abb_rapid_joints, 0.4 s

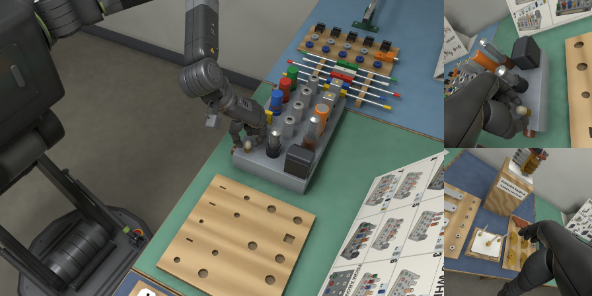R joints 112 75 -87 117 -105 85 -128, 443 -353 248, 0 0 -100, 98 -19 0, 96, tips 15 -12 123, 21 106 124, 4 106 125, -13 107 122, -28 104 102. L joints 108 55 -120 115 54 -78 104, 481 302 70, 0 0 -100, -80 -60 1, 11, tips 15 -28 124, 15 -65 125, 6 -43 74, -10 -41 66, -21 -40 59. Torso joints 308. Base. Camera 773 -259 807, -35 54 -77, 84 54 -1
T_ROB_R: MoveAbsJ [111.5,74.7,-87.1,116.6,-104.8,84.7,-127.7], vmax, fine, tool0;
T_ROB_R: g_MoveTo 96.0;
T_ROB_R: Set_thumb [15.0,-12.0,123.1];
T_ROB_R: Set_index [21.1,105.7,124.2];
T_ROB_R: Set_middle [3.9,106.2,125.3];
T_ROB_R: Set_ring [-12.6,106.7,121.6];
T_ROB_R: Set_little [-28.2,104.4,102.2];
T_ROB_L: MoveAbsJ [108.1,55.1,-119.6,114.7,54.3,-77.7,104.4], vmax, fine, tool0;
T_ROB_L: g_MoveTo 10.8;
T_ROB_L: Set_thumb [14.8,-28.4,124.3];
T_ROB_L: Set_index [15.3,-65.1,125.3];
T_ROB_L: Set_middle [6.4,-43.3,73.9];
T_ROB_L: Set_ring [-9.9,-40.8,65.7];
T_ROB_L: Set_little [-21.4,-39.5,59.3];
Set_torso [308.0];
Set_base [0.0,0.0,0.0];

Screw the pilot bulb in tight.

T_ROB_L: MoveAbsJ [106.0,50.3,-117.3,111.7,58.3,-87.0,117.3], vmax, fine, tool0;
T_ROB_L: Set_thumb [14.7,-28.5,124.3];
T_ROB_L: Set_index [15.1,-64.8,125.2];
T_ROB_L: Set_middle [6.3,-43.6,73.7];
T_ROB_L: Set_ring [-9.9,-40.8,65.5];
T_ROB_L: Set_little [-21.3,-39.5,59.3];
Set_base [-0.1,0.2,0.0];
